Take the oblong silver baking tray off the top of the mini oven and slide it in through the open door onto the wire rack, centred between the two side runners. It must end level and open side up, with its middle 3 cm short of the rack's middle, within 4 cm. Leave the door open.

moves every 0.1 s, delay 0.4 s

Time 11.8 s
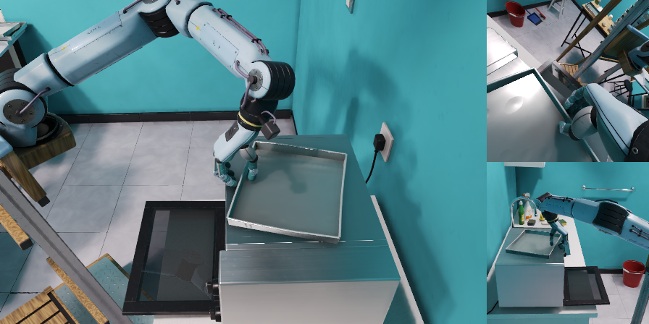C540 R501655419524597503404524487026t515525624i521566625m504568625r487568622l472570609e455590498

R499498504500507500500
R499498505500508500500i500504501
R499498504500507500500
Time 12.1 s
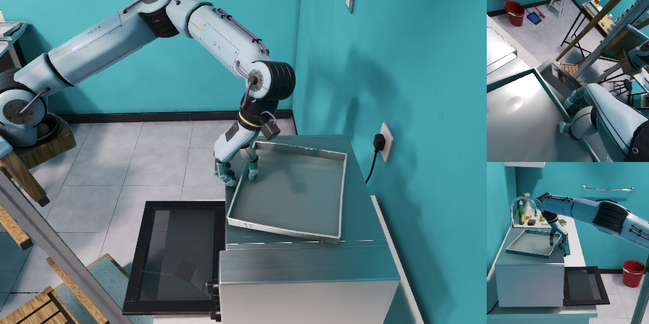C540 R501655419524597503404524487027t515525624i521567625m504568625r487568622l472570609e455589498

hold
hold
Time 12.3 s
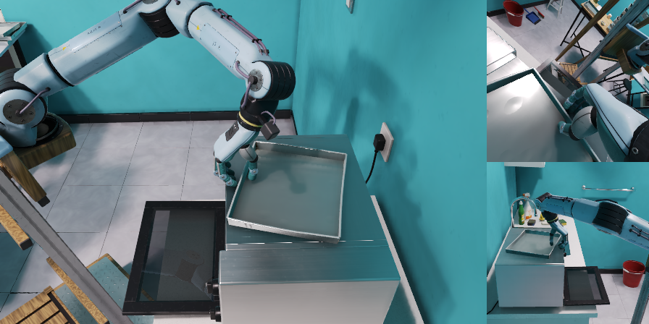C540 R501655419524597503404524488027t515525624i521567625m504568625r487568622l472570609e455590498

hold
Ri500501500
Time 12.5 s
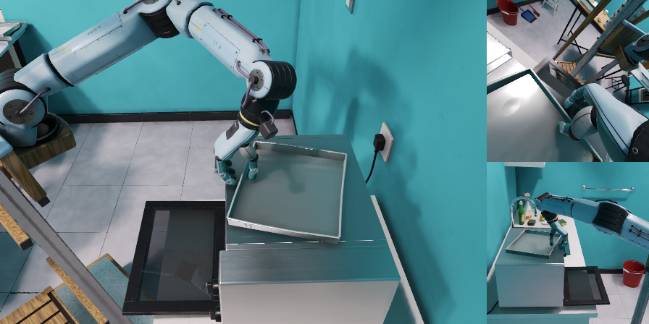C540 R501655420524597501403524493028t515525624i521569625m504568625r487568622l472570609e455590498

Ri500500501
Rt500502500i500498500m500499500r500497500l500498500
